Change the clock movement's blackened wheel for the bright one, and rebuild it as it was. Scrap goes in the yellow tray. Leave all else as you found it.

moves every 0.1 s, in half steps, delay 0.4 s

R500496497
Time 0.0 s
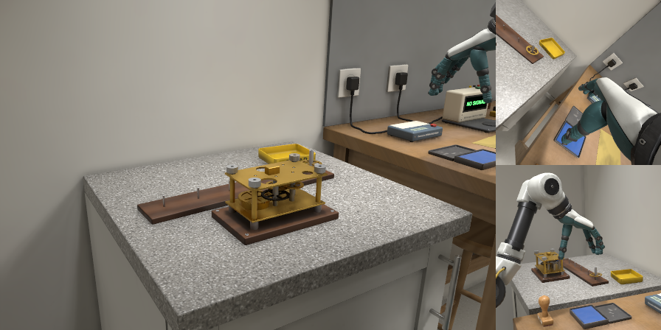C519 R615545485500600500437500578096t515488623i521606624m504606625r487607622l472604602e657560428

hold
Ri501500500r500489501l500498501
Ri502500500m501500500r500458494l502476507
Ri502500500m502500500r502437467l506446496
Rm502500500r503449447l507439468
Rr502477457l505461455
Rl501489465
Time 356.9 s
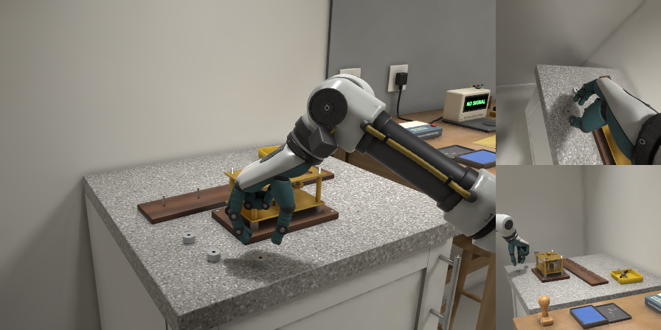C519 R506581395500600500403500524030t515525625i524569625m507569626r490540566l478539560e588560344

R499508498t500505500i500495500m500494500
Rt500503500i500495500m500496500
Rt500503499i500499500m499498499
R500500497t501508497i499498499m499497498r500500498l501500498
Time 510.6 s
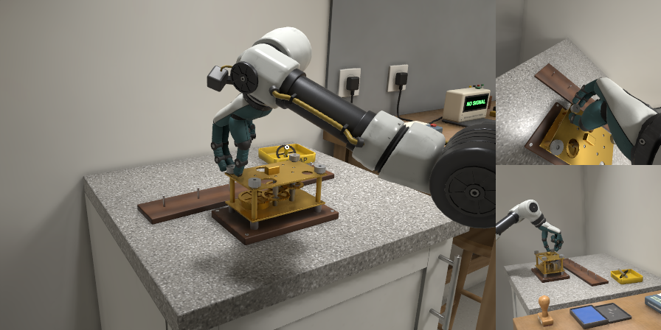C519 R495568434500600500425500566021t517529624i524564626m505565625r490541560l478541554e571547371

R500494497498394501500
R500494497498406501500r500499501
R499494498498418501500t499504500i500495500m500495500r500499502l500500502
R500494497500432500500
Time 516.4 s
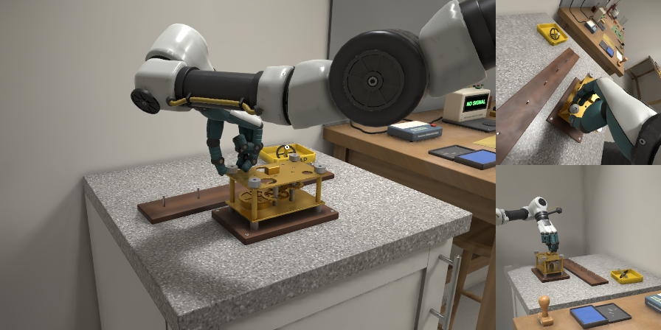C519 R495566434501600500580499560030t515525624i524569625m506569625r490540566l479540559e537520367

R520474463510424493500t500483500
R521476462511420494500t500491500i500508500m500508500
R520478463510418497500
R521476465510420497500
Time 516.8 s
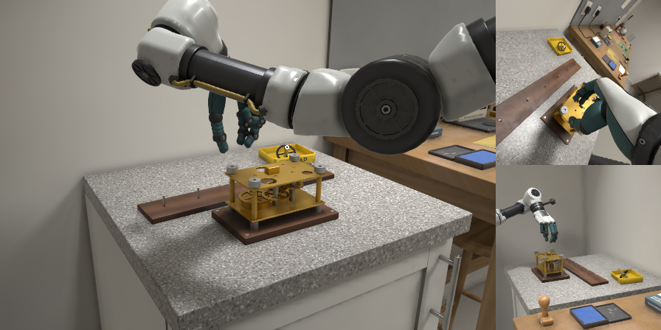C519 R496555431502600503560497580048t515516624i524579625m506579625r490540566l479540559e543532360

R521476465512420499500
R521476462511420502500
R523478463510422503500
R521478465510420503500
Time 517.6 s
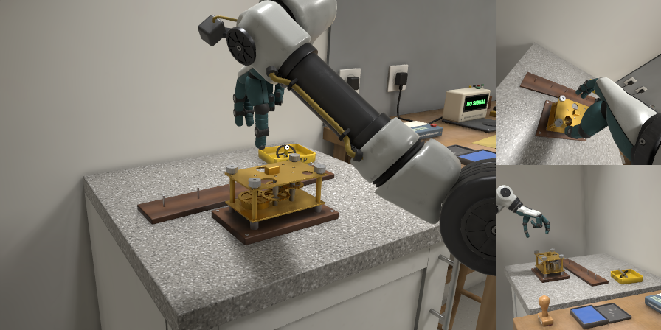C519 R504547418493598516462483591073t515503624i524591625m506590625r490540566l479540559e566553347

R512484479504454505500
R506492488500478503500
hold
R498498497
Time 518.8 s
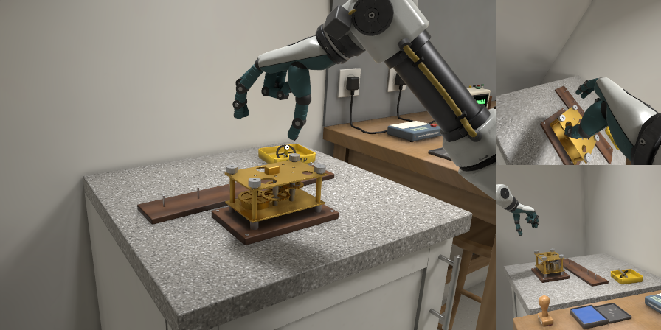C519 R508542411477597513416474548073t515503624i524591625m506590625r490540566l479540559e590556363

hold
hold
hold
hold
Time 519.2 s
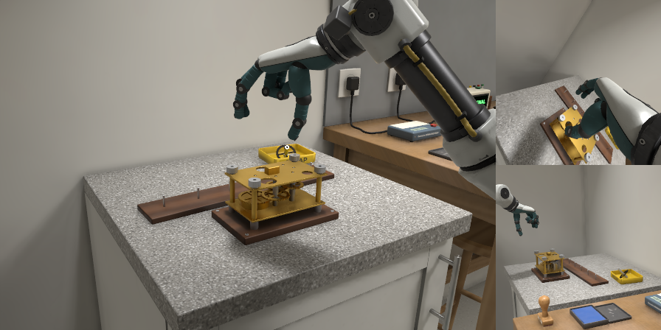C519 R508542411477597513416474548073t515503624i524591625m506590625r490540566l479540559e590556363

hold
hold
hold
hold
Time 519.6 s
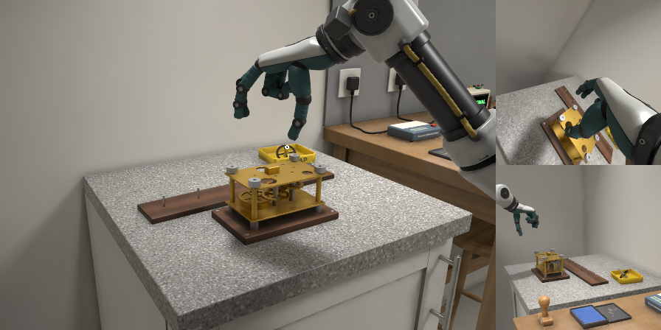C519 R508542411477597512416474548073t515503624i524591625m506590625r490540566l479540559e590556363

done
